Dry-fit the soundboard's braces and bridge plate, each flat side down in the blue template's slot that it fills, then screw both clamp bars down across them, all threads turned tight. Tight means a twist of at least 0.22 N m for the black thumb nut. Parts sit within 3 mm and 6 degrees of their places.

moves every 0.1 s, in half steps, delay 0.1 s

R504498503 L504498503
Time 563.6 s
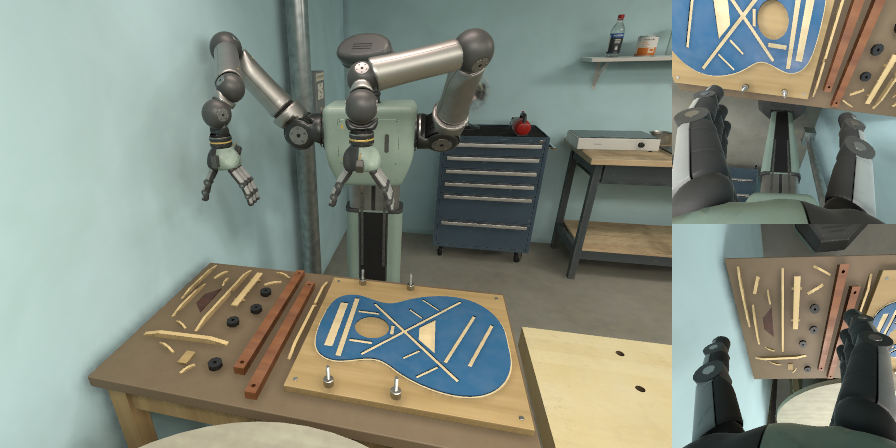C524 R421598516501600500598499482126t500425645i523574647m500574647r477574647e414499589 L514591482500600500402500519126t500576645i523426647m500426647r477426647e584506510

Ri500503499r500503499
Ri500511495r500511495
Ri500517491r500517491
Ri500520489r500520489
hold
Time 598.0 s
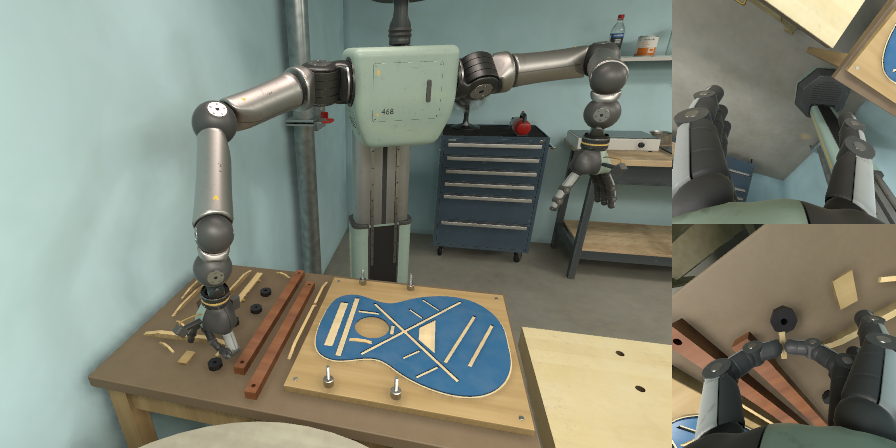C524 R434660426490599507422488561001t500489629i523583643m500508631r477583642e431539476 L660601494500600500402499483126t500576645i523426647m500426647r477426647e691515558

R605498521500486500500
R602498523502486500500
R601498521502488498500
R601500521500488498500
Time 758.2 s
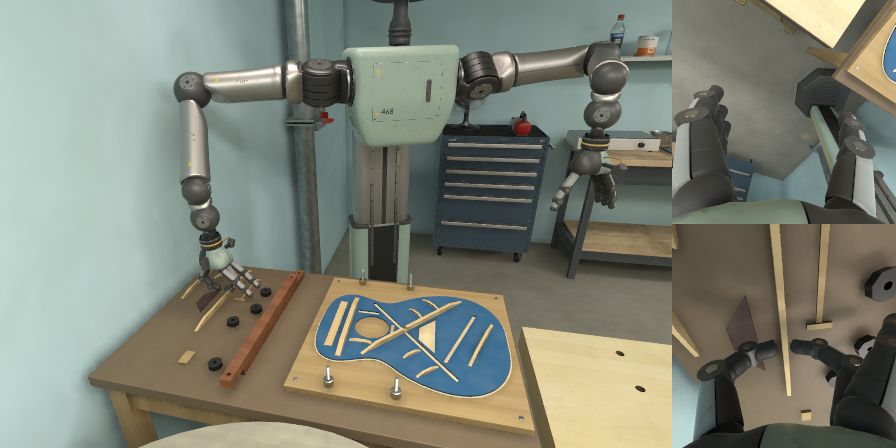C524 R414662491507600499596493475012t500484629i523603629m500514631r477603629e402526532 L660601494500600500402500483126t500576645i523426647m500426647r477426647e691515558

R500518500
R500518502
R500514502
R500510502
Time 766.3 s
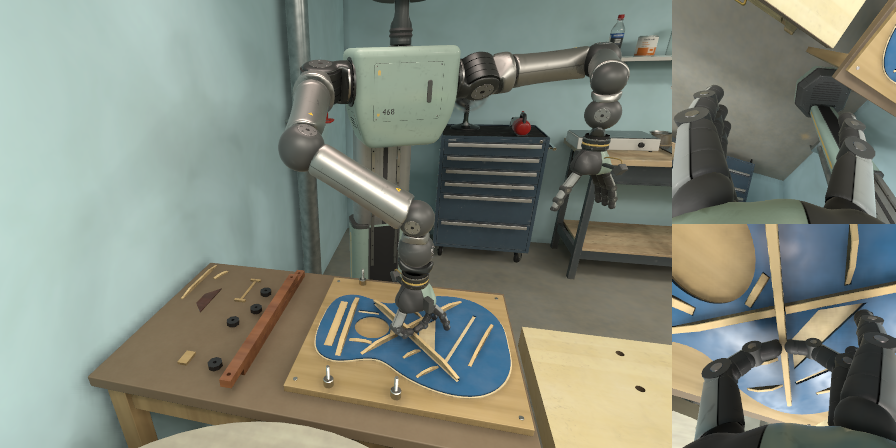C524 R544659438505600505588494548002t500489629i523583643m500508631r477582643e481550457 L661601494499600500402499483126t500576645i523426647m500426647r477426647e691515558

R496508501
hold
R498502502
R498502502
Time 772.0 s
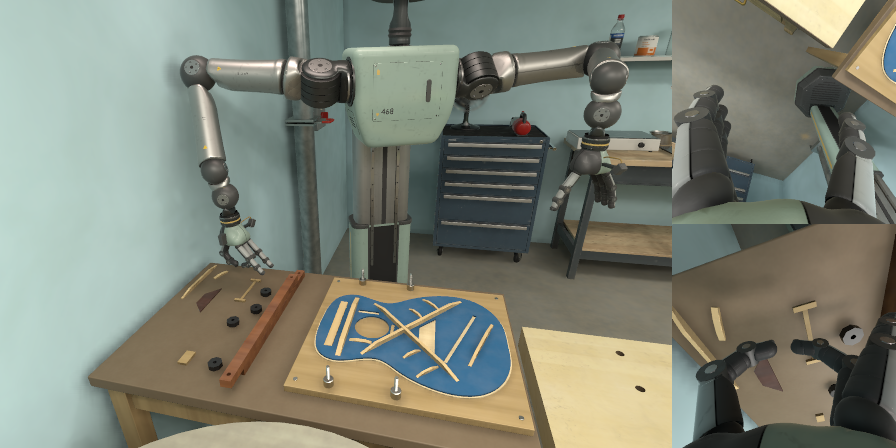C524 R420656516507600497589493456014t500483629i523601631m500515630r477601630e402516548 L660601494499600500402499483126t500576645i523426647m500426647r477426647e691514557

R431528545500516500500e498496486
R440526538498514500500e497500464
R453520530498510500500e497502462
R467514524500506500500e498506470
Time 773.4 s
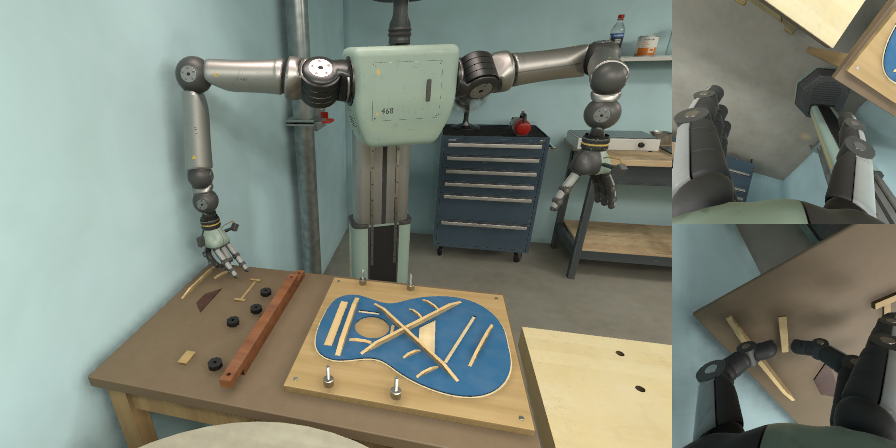C524 R403664527506600496582493444014t500483629i523601631m500515630r477601630e402516540 L660601494500600500402500483126t500576645i523426647m500426647r477426647e691514557

hold
hold
R500506502
R502514502e499514480
R502518502e500514470
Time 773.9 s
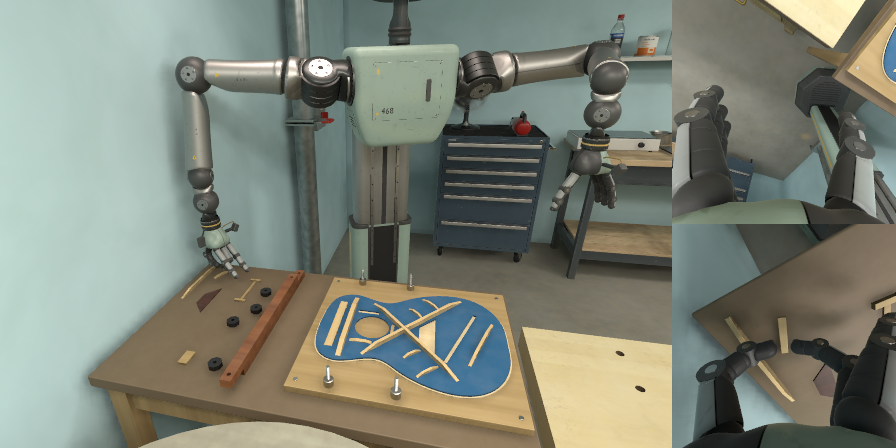C524 R403664527506600496582493444014t500483629i523601631m500515630r477601630e402517540 L660601494500600500402500483126t500576645i523426647m500426647r477426647e691514557

R500518502500498500500
R500516502
R500512502
hold
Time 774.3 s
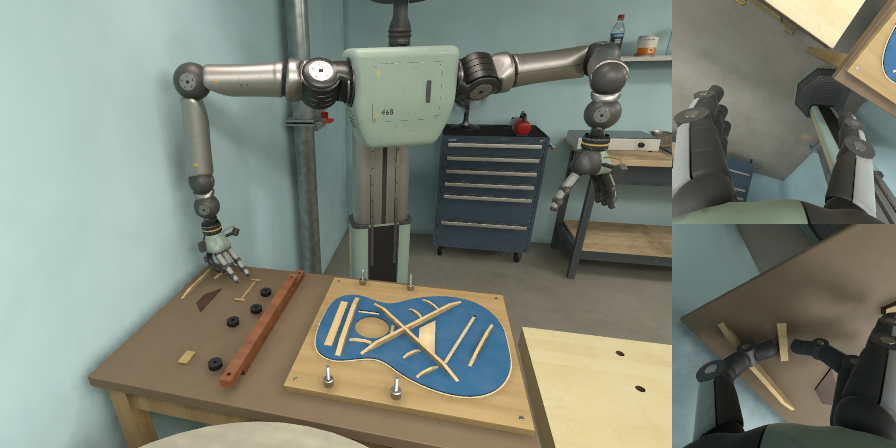C524 R403668527507600496583492445014t500483629i523601631m500515630r477601630e402520534 L660601494500600500402500483126t500576645i523426647m500426647r477426647e691515557

hold
hold
hold
Rt500504500i500502498m500497500
Rt500505500m500495500
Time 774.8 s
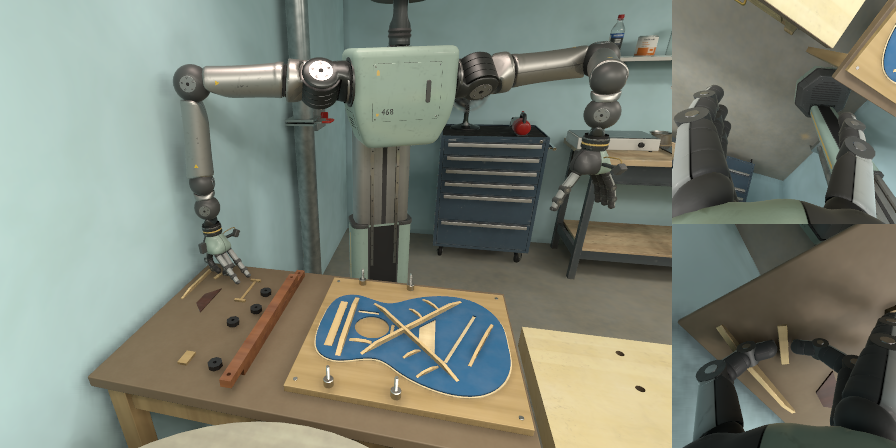C524 R403669527507600496583492445014t500483629i523601631m500515630r477601630e402521534 L660601494500600500402500483126t500576645i523426647m500426647r477426647e691515557

hold
Rt500504500i500502498m500495500
Rt500504500m500495500
Rt500499500m500499500
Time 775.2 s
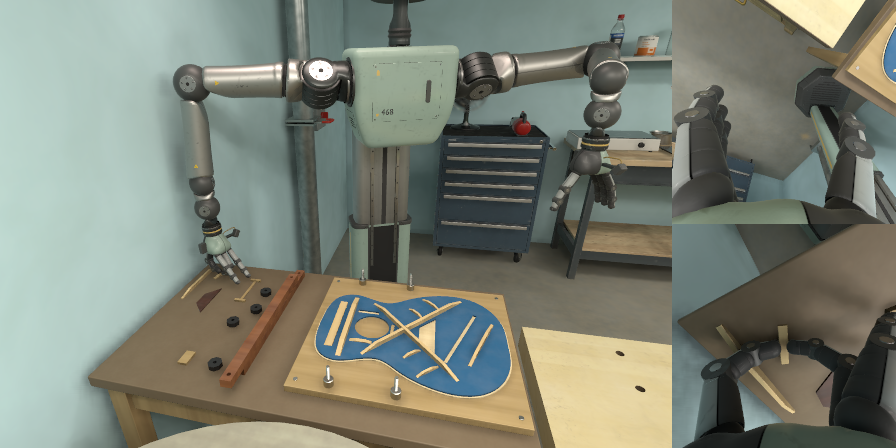C524 R403669527507600496583492445004t500488629i523600631m500510631r477601630e402521534 L660601494500600500402500483126t500576645i523426647m500426647r477426647e691515557

Rt500500499i500501499m500497498r500500499
Rt500502497i500498502m500495496r500497503
Ri500495504m500496497r500494505
Rt500504498i500494504m500495498r500494504
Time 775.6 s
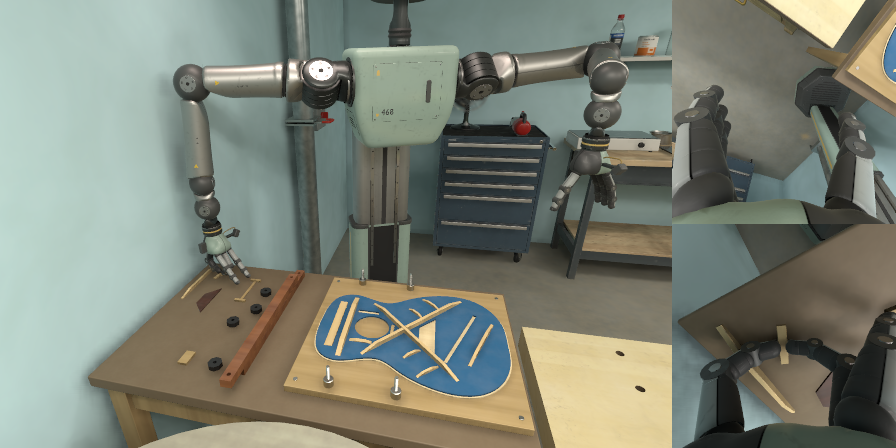C524 R403669527507600496583492445004t500487629i523599633m500509630r477598633e402521534 L660601494500600500402500483126t500576645i523426647m500426647r477426647e691515557

Ri500495504r500495504
Ri500494504r500495504
Ri500493504r500494504
R502494500i500496503r500497502
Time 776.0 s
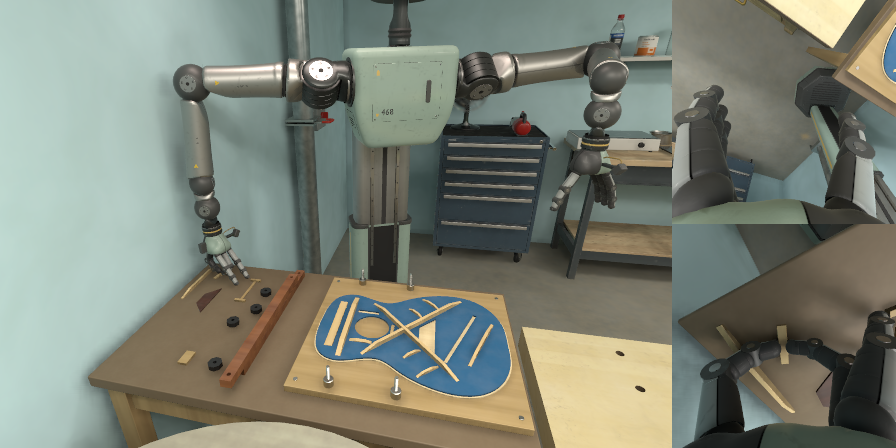C524 R403669527507600496583492445004t500488629i523592638m500509631r477593637e402521534 L660601494500600500402500483126t500576645i523426647m500426647r477426647e691515557

R506484499i500496502
R513470494500496500500t500503498i500496502r500499501
R527458489500490500500i500499501m500494497r500498501
R544450478500478500500i500497501r500498501
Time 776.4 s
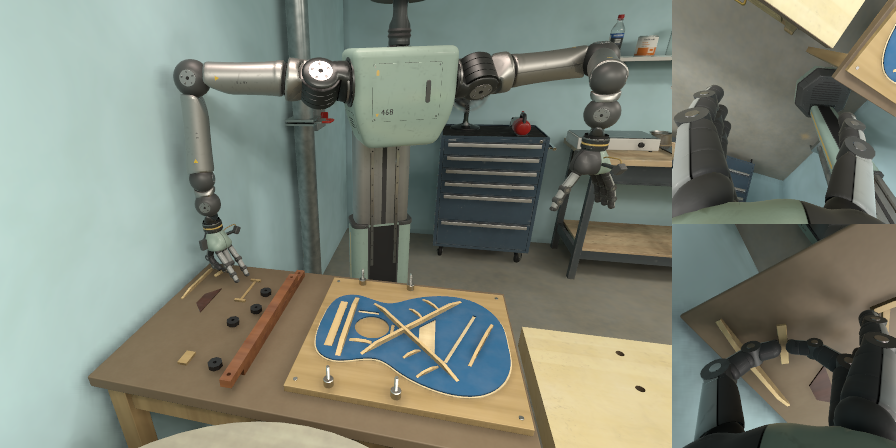C524 R405665526507600496584493446004t500488629i523586641m500510631r477590639e402518536 L660601494500600500402500483126t500576645i523426647m500426647r477426647e691515557

R560446468500468500500r500501499
R573454458500460500500i500500499r500499500
R583472453500458500500i500498501r500498501
R587488451500458500500
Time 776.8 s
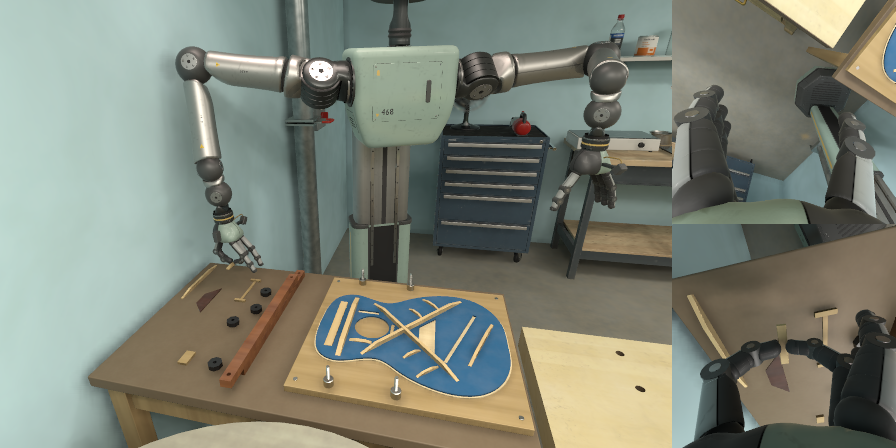C524 R419655518507600498595493469004t500488629i523585642m500509631r477588640e402510541 L660601494500600500402500483126t500576645i523426647m500426647r477426647e691515557

R588496449500456500500r500496502
R588500449500456498500
R590500448500458498500
R589498451500458500500r500498501
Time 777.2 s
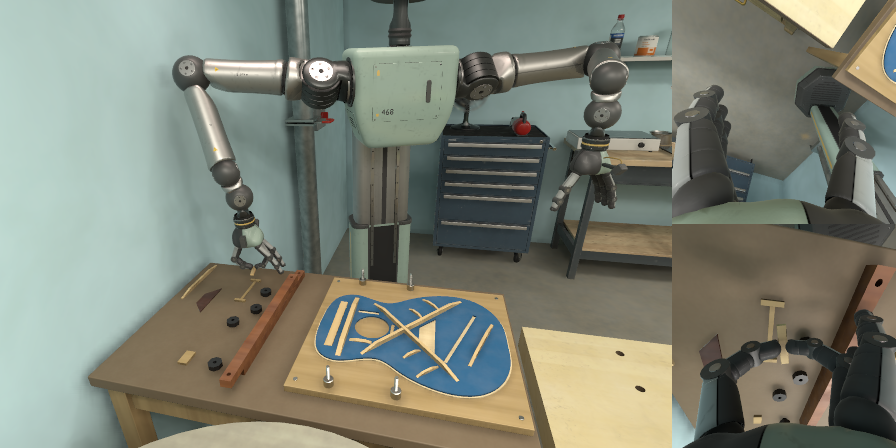C524 R440654506508600500600492505004t500488629i523582643m500509631r477584642e402518532 L660601494500600500402500483126t500576645i523426647m500426647r477426647e691515557

R590498450500458500500
R590500450500458500500
R590500448500458500500
R588498449500458502500
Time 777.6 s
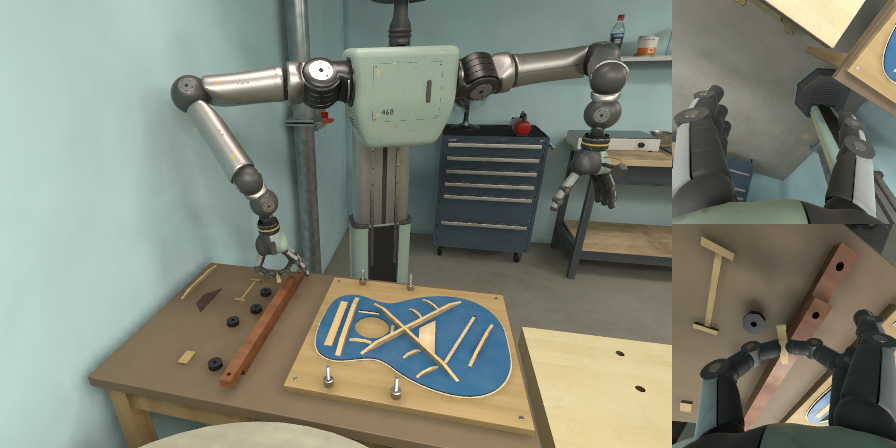C524 R457654496508600502594492533004t500488629i523582643m500509631r477583643e403527523 L660601494500600500402500483126t500576645i523426647m500426647r477426647e691515558

R589498451500458502500
R589500453500458500500e544560414
R590500450500458500500e555554406
R589498451500458500500
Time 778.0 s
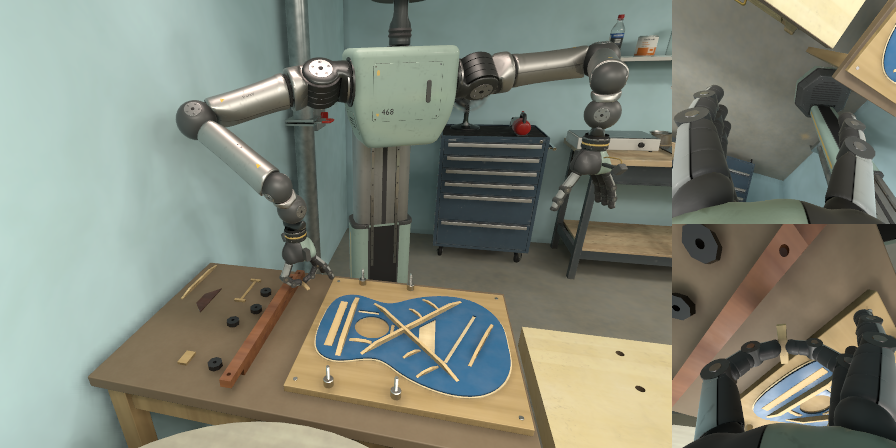C524 R477654485506600504579492561004t500488629i523582643m500509631r477583643e410541506 L660601494500600500402500483126t500576645i523426647m500426647r477426647e691515558

R589498451502458500500
R589500451500458500500
R589502451500458500500
R583506453500460500500
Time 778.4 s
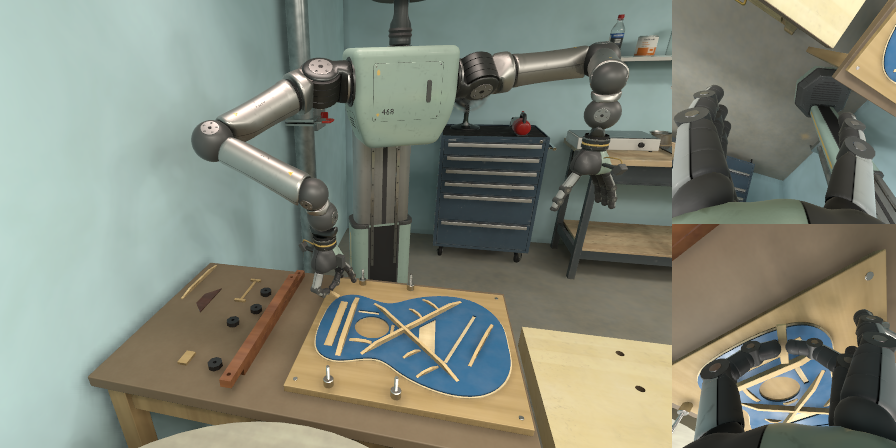C524 R498654473504600507553492585004t500488629i523582643m500509631r477583643e429553483 L661601494500600500402500483126t500576645i523426647m500426647r477426647e691515558

R577512458500462500500
R566518465500466500500
R553520471498472500500
R539518477498480500500
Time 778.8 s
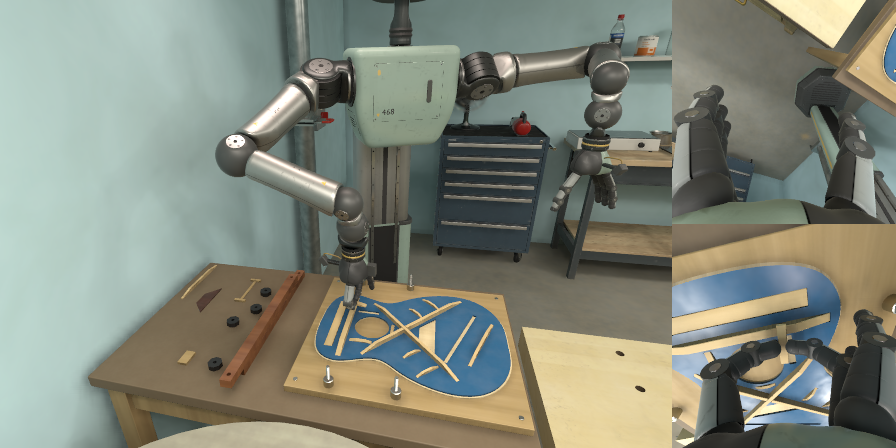C524 R512657465503600508532492595004t500488629i523582643m500509631r477583643e441557474 L661601494499600500402499483126t500576645i523426647m500426647r477426647e691515558

R528514484500488500500
R517508492500492500500
R506502497
hold
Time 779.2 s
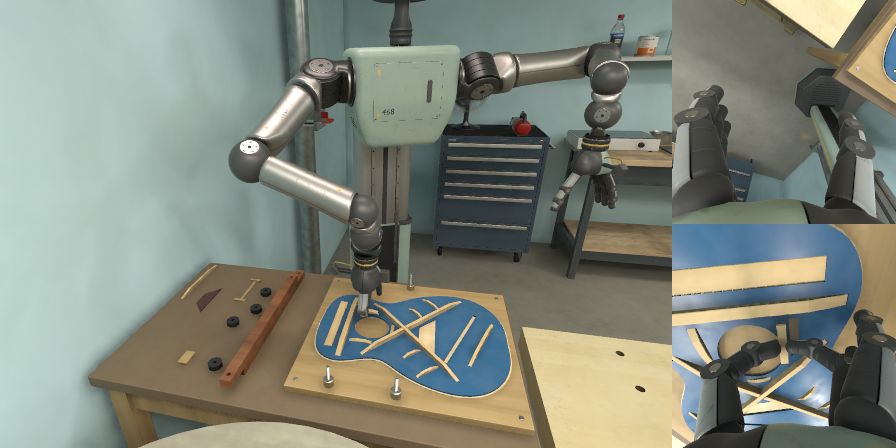C524 R517660462501600508523492597004t500488629i523582643m500509631r477583643e449560470 L661601494499600500402499483126t500576645i523426647m500426647r477426647e691515558

hold
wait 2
R496500502
hold
hold
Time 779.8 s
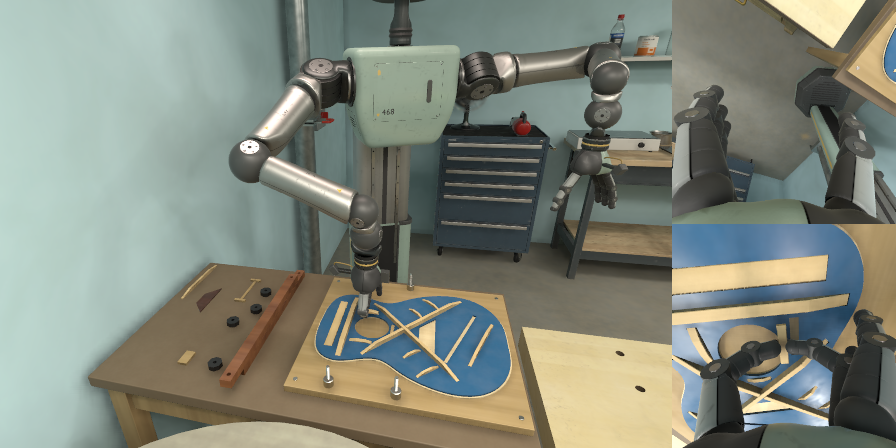C524 R517660462502600507523493597004t500488629i523582643m500509631r477583643e450560470 L661601494499600500402499483126t500576645i523426647m500426647r477426647e691515558

hold
R499500508498500496500
R501502512497500494500
R502504516497498494500
R502506516
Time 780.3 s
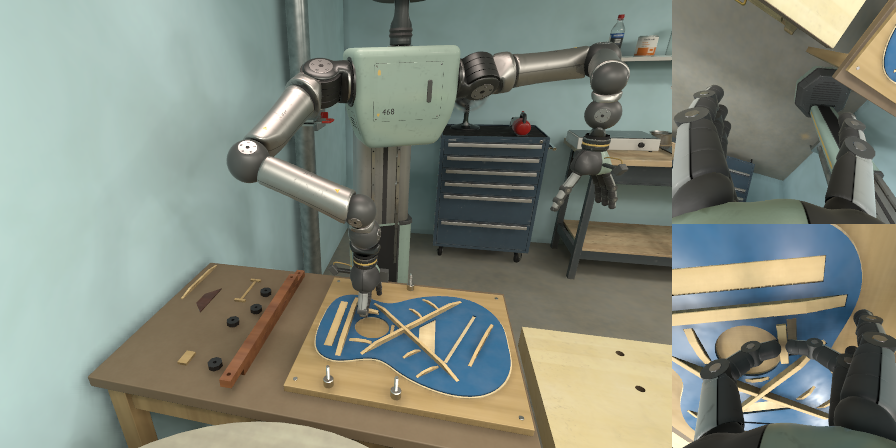C524 R518660463504600506523493597004t500488629i523582643m500509631r477583643e448560471 L661601494499600500402499483126t500576645i523426647m500426647r477426647e691515558

R500508514500500498500
R501508508
hold
hold
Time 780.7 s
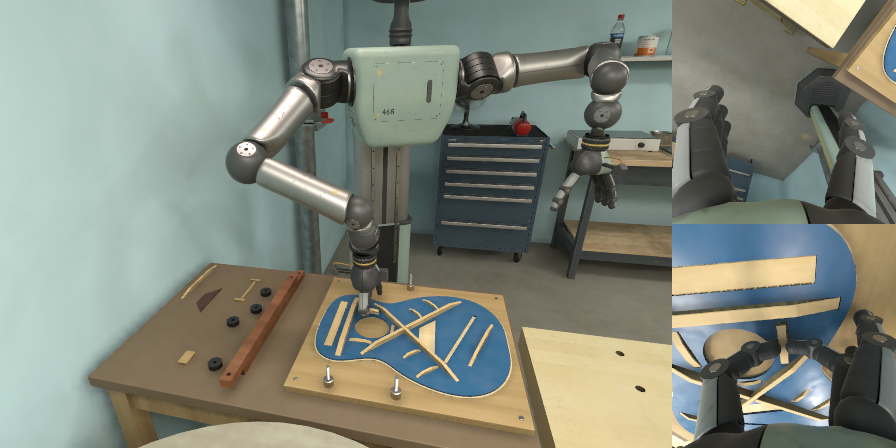C524 R518662466505600506522493597004t500488629i523582643m500509631r477583643e447561473 L661601494499600500402499483126t500576645i523426647m500426647r477426647e691515558

R498500502
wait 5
R498498502
R499498504
R499502504
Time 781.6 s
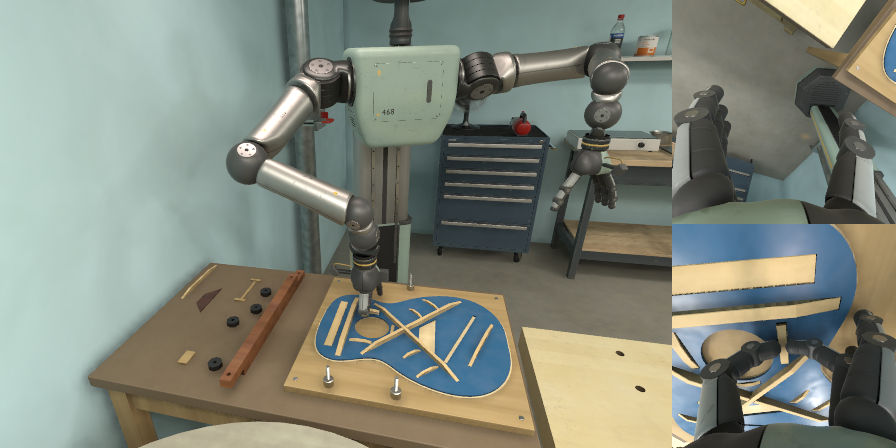C524 R518662466505600506522493597004t500488629i523582643m500509631r477583643e447562473 L661601494499600500402499483126t500576645i523426647m500426647r477426647e691515558

R498504502
R498502500498500498500
R496500502498500496500
hold
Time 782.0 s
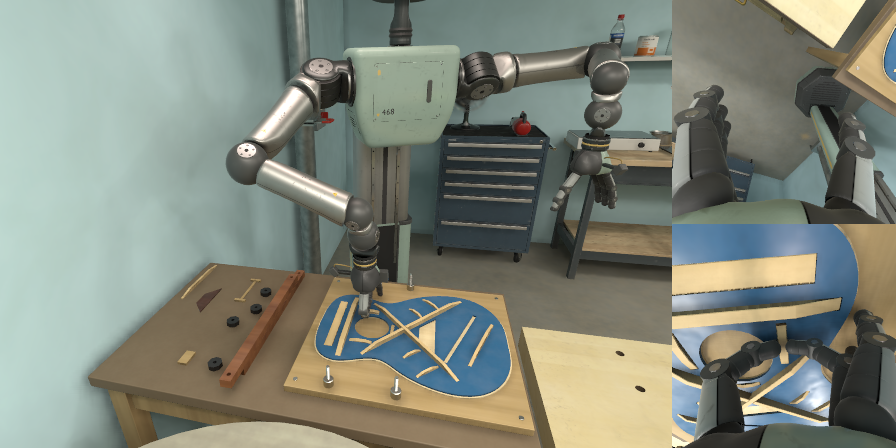C524 R518663466506600505522494597004t500488629i523582643m500509631r477583643e447562473 L661601494499600500402499483126t500576645i523426647m500426647r477426647e691515558

R496500502500500500500
R498500500503500506500
R500500500503500510500
hold
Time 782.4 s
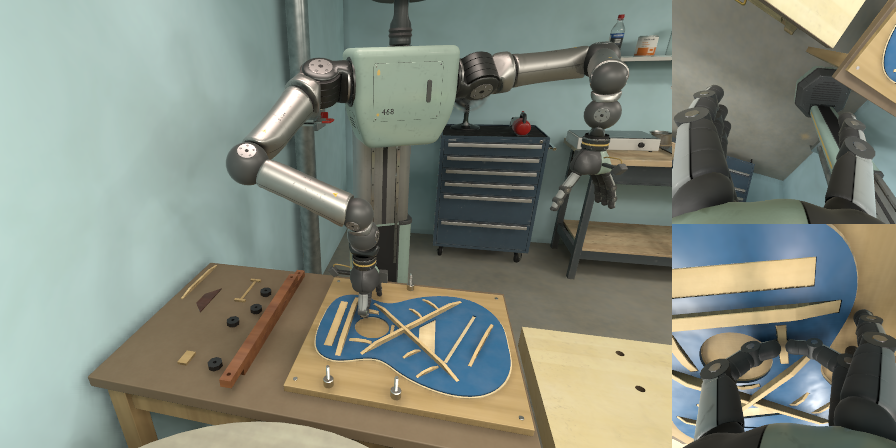C524 R518663466504600506523493597004t500487629i523582643m500509631r477583643e447562473 L661601494499600500402499483126t500576645i523426647m500426647r477426647e691515558

R498500502
hold
hold
Rt500502499m500495497
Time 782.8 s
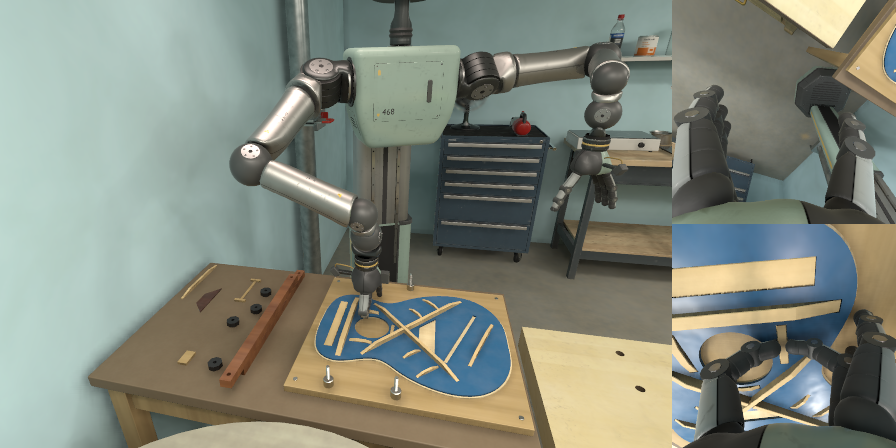C524 R518663466502600506523493597004t500487629i523582643m500509631r477583643e449562472 L661601494499600500402499483126t500576645i523426647m500426647r477426647e691515558

Rt500501500m500498499
Rt500499500m500501500
hold
Rt500498500m500502500
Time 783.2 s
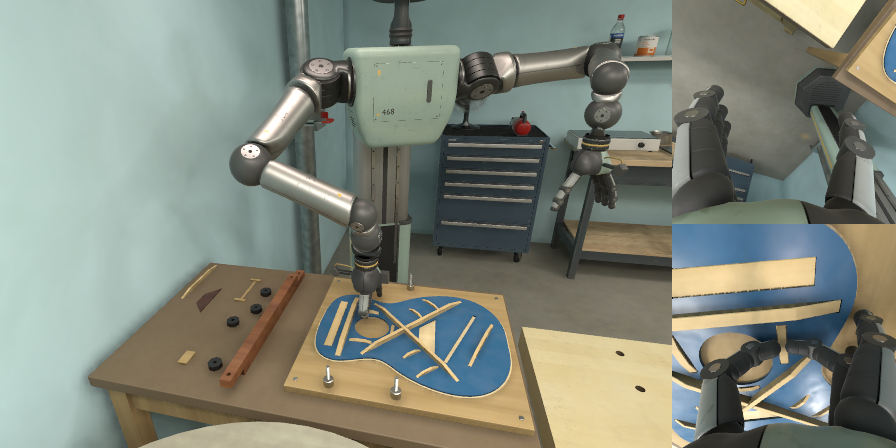C524 R518663466502600506523493597005t500487629i523582643m500509631r477583643e449562472 L661601494499600500402499483126t500576645i523426647m500426647r477426647e691515558

Rt500496500i500508496m500504500r500507496
Ri500513492m500505500r500513492
Ri500512492r500513492
Ri500508494r500510493
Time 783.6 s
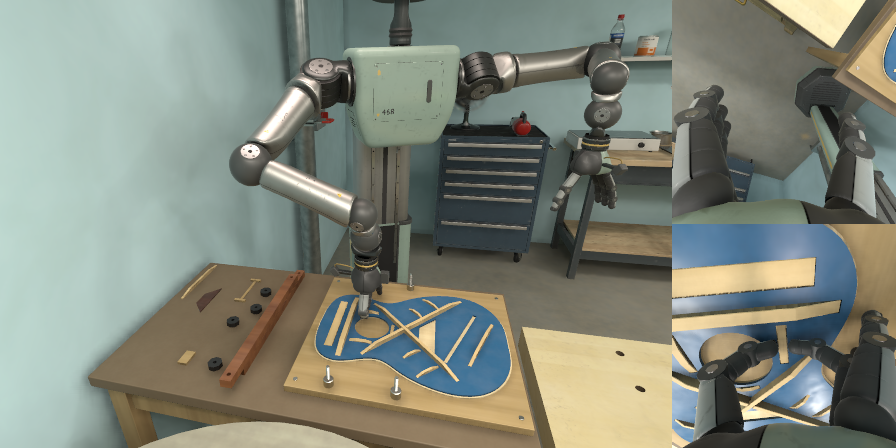C524 R518663466502600506523493597012t500484629i523593637m500514631r477593637e449562472 L661601494499600500402499483126t500576645i523426647m500426647r477426647e691515558

Ri500505496
Ri500504497r500503497
Ri500505496r500504497
Ri500505496r500504497
Rr500504497
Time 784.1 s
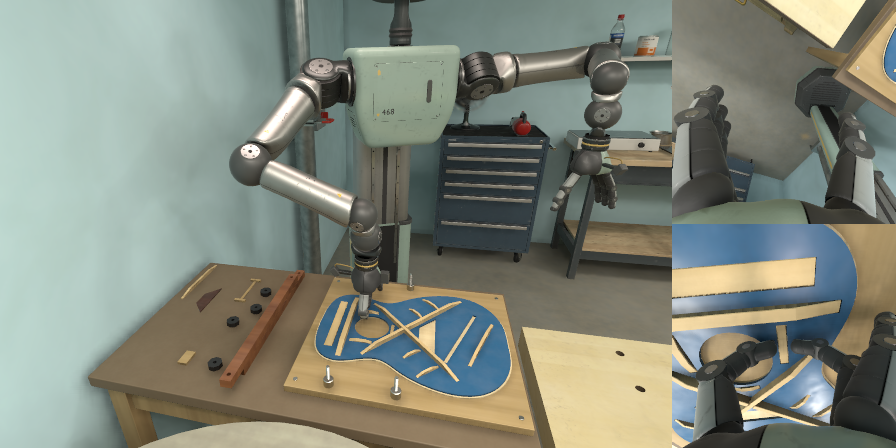C524 R518663466502600506523493597014t500483629i523598633m500515631r477598633e449562472 L661601494499600500402499483126t500576645i523426647m500426647r477426647e691515558

hold
R498496502t500499500i500501499m500502500
R495484505t500495500m500505500e497486494
R485472508500502500500t500492500m500508500
R460468521500506502500t500489500m500511500
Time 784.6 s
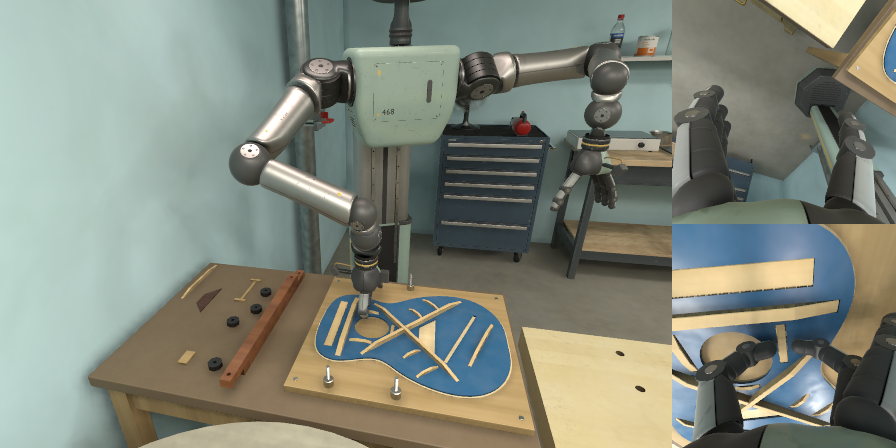C524 R517661466502600506523493597018t500481629i523602630m500517631r477602630e448560471 L661601494499600500402499483126t500576645i523426647m500426647r477426647e691515558

R434474537503510506500t500490501m500509500
R415482545505514507500
R405490546505518507500
R401496547505518507500t500498500
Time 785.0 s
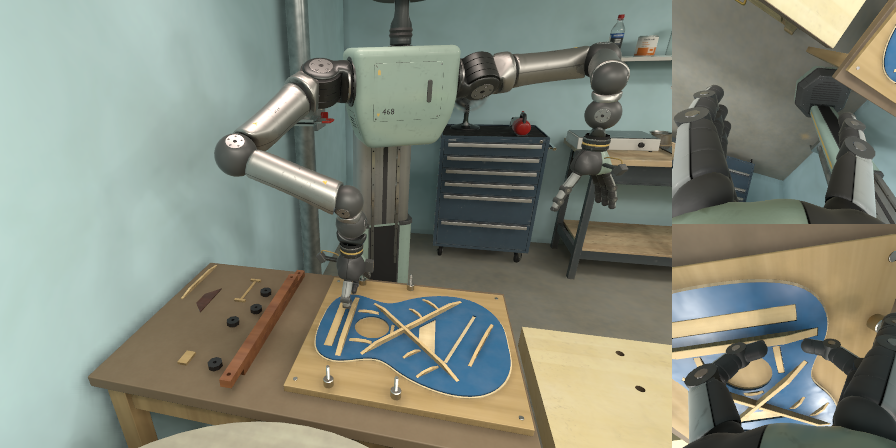C524 R506656472499600508530493595037t500472630i523602629m500527631r477602630e439557476 L661601494499600500402499483126t500576645i523426647m500426647r477426647e691515558

R403500546505518507500t500499499
R403500548505518507500
R403498548505518507500
R404498550505518507500
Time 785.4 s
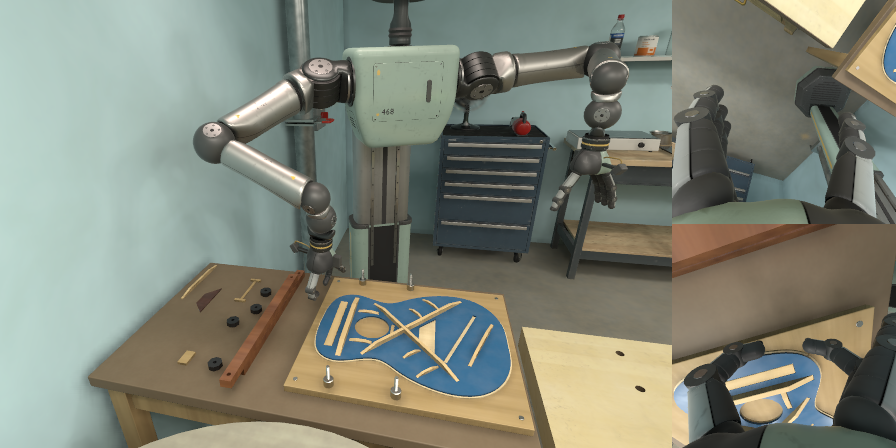C524 R482656484495599512545491589039t500470629i523602629m500528631r477602630e420549492 L661601494499600500402499483126t500576645i523426647m500426647r477426647e691515558

R406500552505518507500
R406500556507518507500
R409500558507518507500
R413500561507518507500
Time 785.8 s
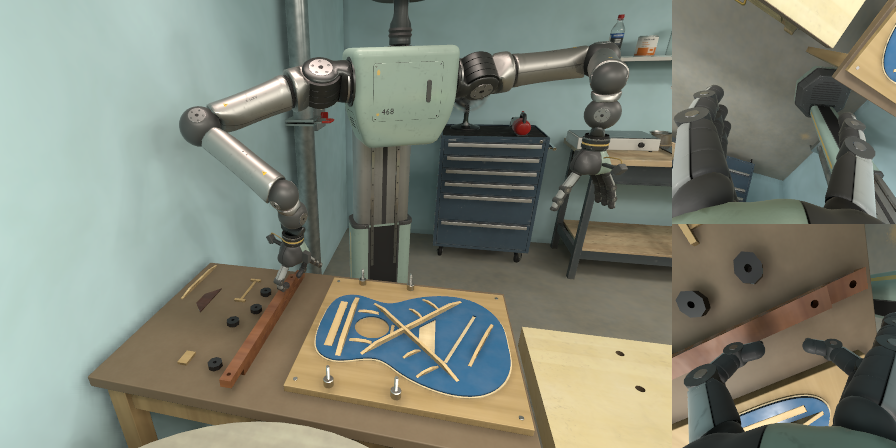C524 R461656495491598518557490582039t500470629i523602629m500528631r477602630e410541505 L660601494499600500402499483126t500576645i523426647m500426647r477426647e691515558

R413498565507518505500
R416498567507518505500
R416500569507518505500
R418500571507518505500
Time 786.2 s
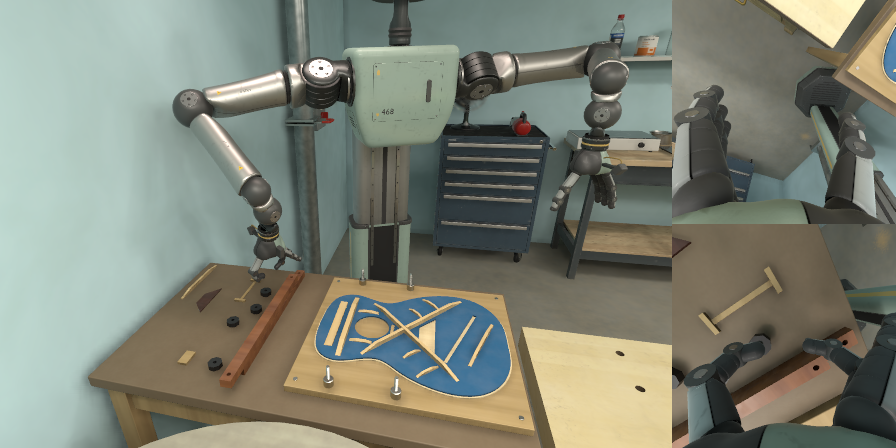C524 R445656507490597523567489574039t500470629i523602629m500528631r477602630e405534515 L660601494499600500402499483126t500576645i523426647m500426647r477426647e691515558

R420500571507516505500
R418502571507518505500
R416504573509518505500
R418508569509518505500e494478529
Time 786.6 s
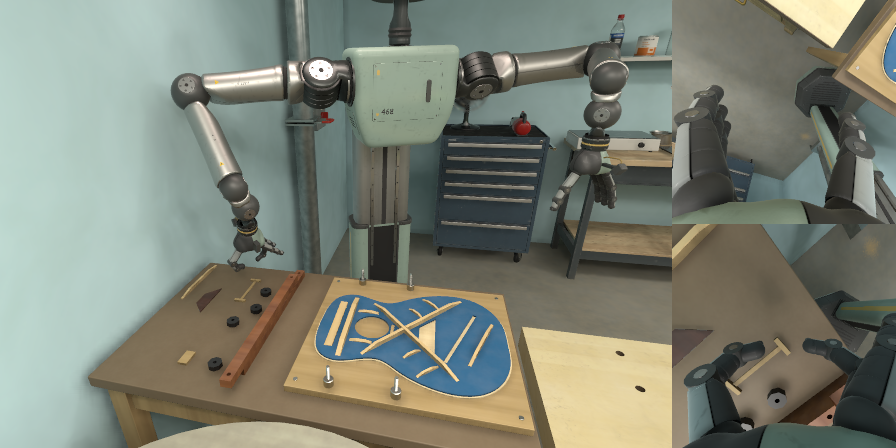C524 R425657524490595531577488562039t500470629i523602629m500528631r477602630e402523527 L660601494500600500402499483126t500576645i523426647m500426647r477426647e691515558

R418512567507518505500
R423516560506516503500
R427518558506514503500
R439520546506512503500
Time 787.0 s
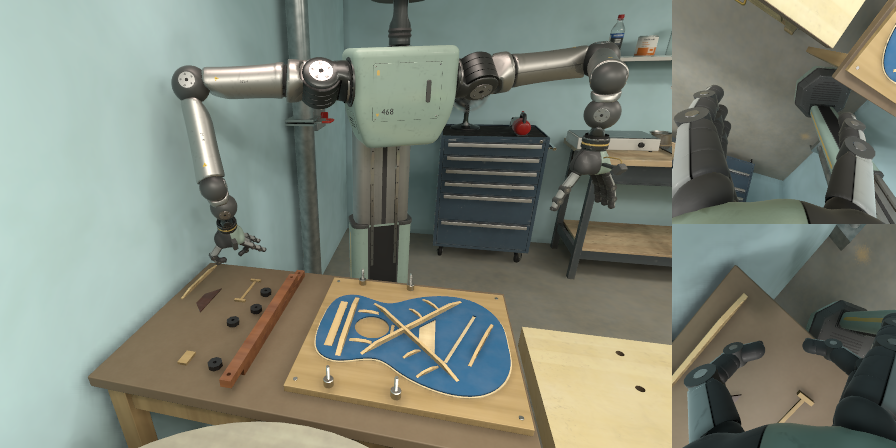C524 R410659536491593537584487552039t500470629i523602629m500528631r477602630e402522530 L660601494500600500402499483126t500576645i523426647m500426647r477426647e691515558

R448518537504510501500
R461514527502508502500
R472510522502506502500
R487506510
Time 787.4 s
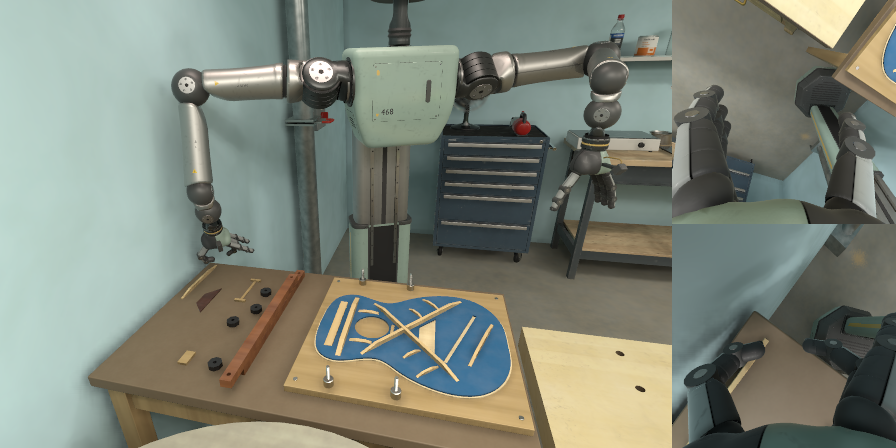C524 R397664545493591541589487544039t500470629i523602629m500528631r477602630e402524528 L660601494500600500402500483126t500576645i523426647m500426647r477426647e691515557

hold
hold
hold
R500498502
hold
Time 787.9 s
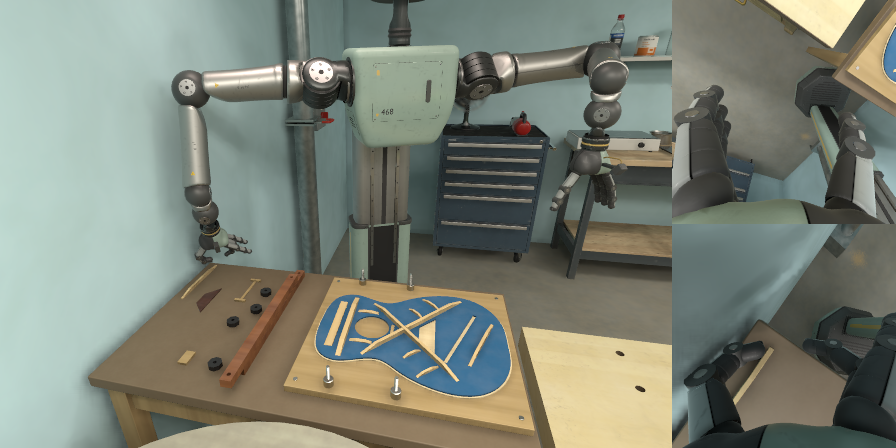C524 R396664545493591542589487544039t500470629i523602629m500528631r477602630e402524528 L660601494500600500402500483126t500576645i523426647m500426647r477426647e691515557

R502498502
hold
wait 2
R500506502
R501510504
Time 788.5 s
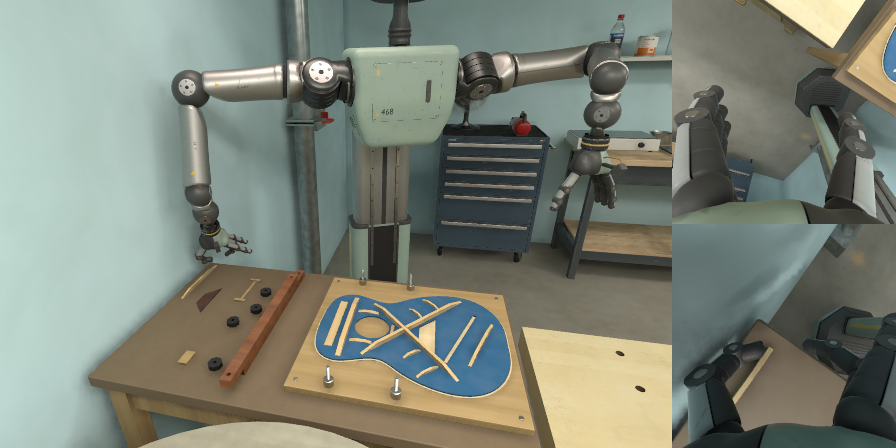C524 R397664545493591542589487544039t500470629i523602629m500528631r477602630e402524528 L660601494500600500402500483126t500576645i523426647m500426647r477426647e691515557

R501514504
R500514502
R500512502
R502510502
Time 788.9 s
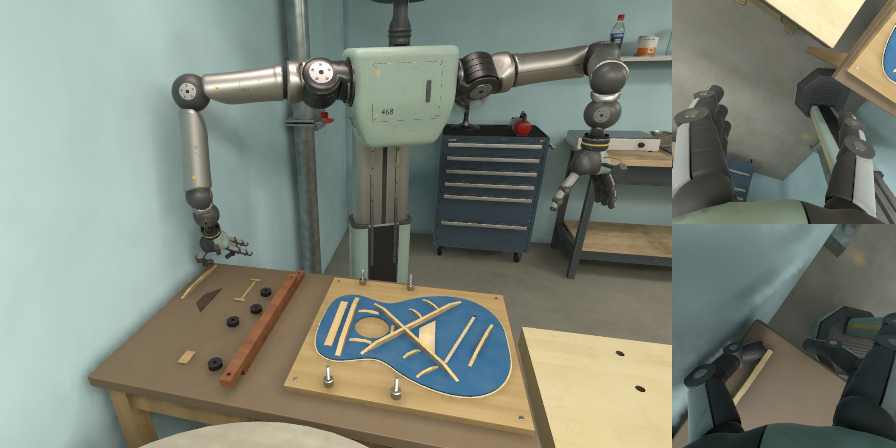C524 R396668546493591542589487544039t500470629i523602629m500528631r477602630e402527526 L660601494500600500402500483126t500576645i523426647m500426647r477426647e691515557

R508506501
R514502498500504502500
R520500496500510502500
R523498491500514500500
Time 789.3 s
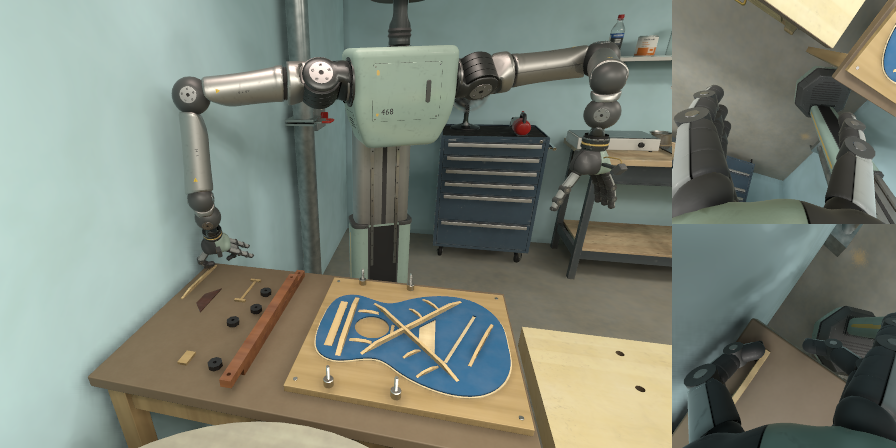C524 R399669545493591542590487542039t500470629i523602629m500528631r477602630e403529525 L660601494500600500402500483126t500576645i523426647m500426647r477426647e691515557

R527498491500518500500
R529500488500520500500
R531500488500522498500
R530498486500522498500
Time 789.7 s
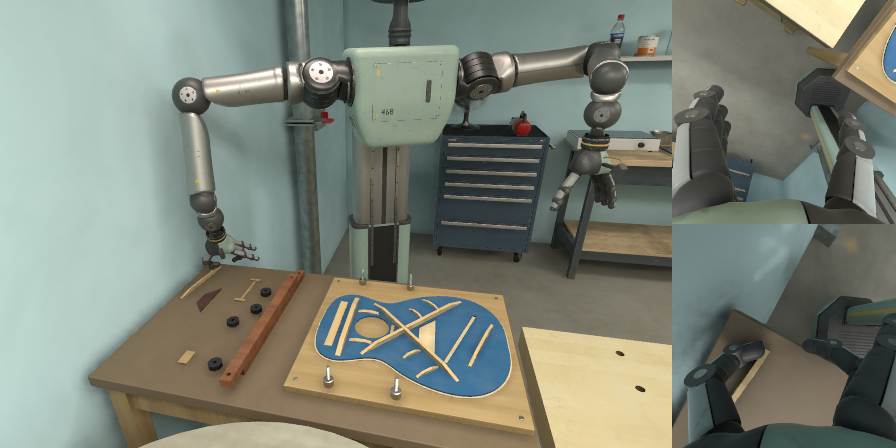C524 R404669543498590543594487531039t500470629i523602629m500528631r477602630e403529525 L660601494500600500402500483126t500576645i523426647m500426647r477426647e691515557

R528498484500520500500
R528500484500520500500
R528500482500522500500
R528500480500522500500
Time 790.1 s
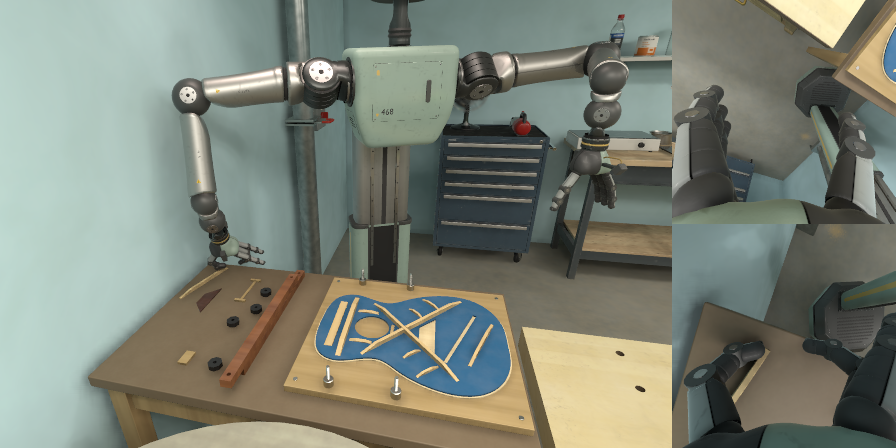C524 R410669540505590542598487516039t500470629i523602629m500528631r477602630e403529524 L660601494500600500402500483126t500576645i523426647m500426647r477426647e691515557

R526500481498520500500
R526498481500520500500
R524498479500520500500
R523500477500520500500
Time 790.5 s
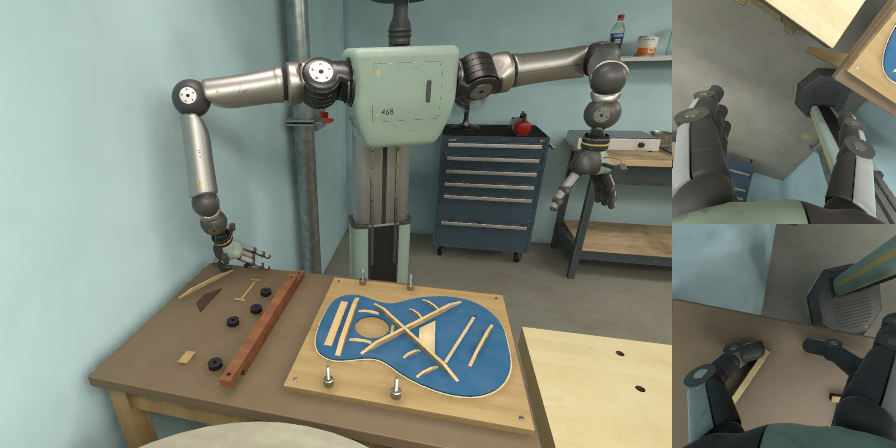C524 R416669535512590541599487500039t500470629i523602629m500528631r477602630e403530523 L660601494500600500402500483126t500576645i523426647m500426647r477426647e691515558

R521500477500520500500
R519498477500520500500
R519498477500520498500
R517500478498518500500
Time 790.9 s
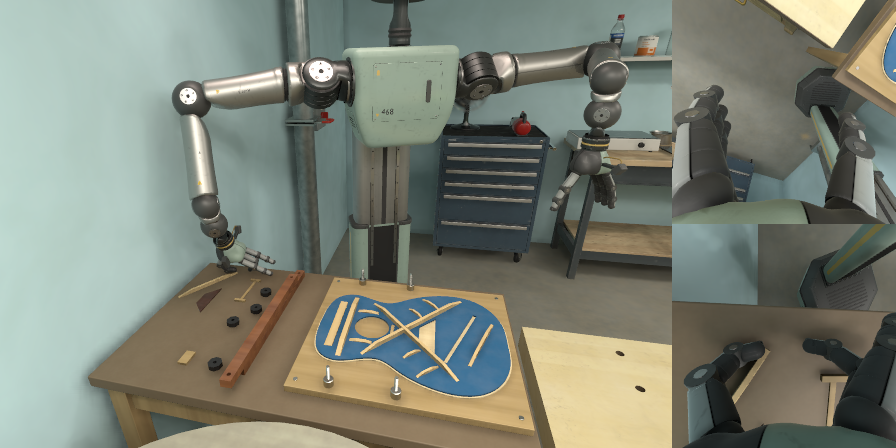C524 R421669530517590539598487485039t500470629i523602629m500528631r477602630e403531522 L660601494500600500402500483126t500576645i523426647m500426647r477426647e691515558

R514500482498516500500
R510498487500512500500
R505492493
R502486500
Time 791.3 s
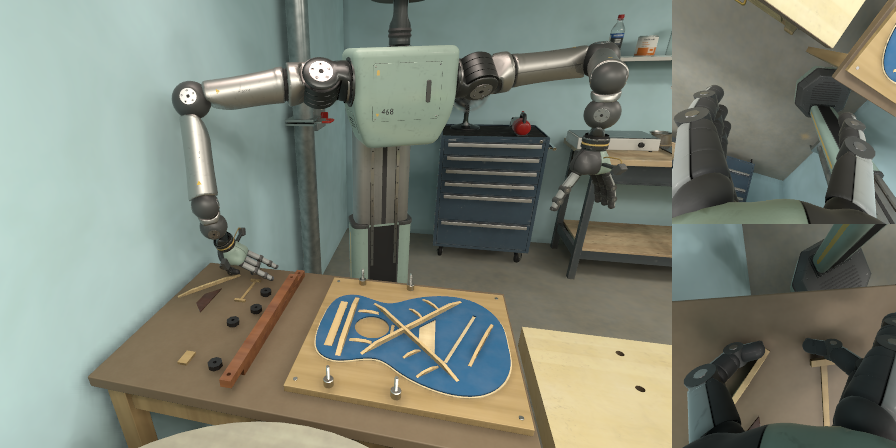C524 R424669525522590537596487474039t500470629i523602629m500528631r477602630e403531522 L660601494500600500402500483126t500576645i523426647m500426647r477426647e691515558

R501482504
R501484504
R500490502
hold
